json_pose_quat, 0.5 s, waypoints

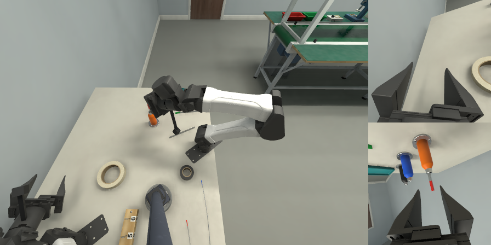R 289 -190 153, 83 19 -53, -18 98 6, 47. L 270 262 129, 86 -29 -42, -48 -71 -51, 75. Camera -104 -44 634, 45 -35 -83, -61 -79 0
{"right": {"position": [0.289, -0.190, 0.153], "rotation": [0.480, -0.066, 0.872, 0.072], "gripper": 0.047}, "left": {"position": [0.270, 0.262, 0.129], "rotation": [0.074, -0.754, 0.372, -0.536], "gripper": 0.075}}

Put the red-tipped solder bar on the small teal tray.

{"right": {"position": [0.290, -0.181, 0.153], "rotation": [0.478, -0.084, 0.872, 0.062], "gripper": 0.042}}
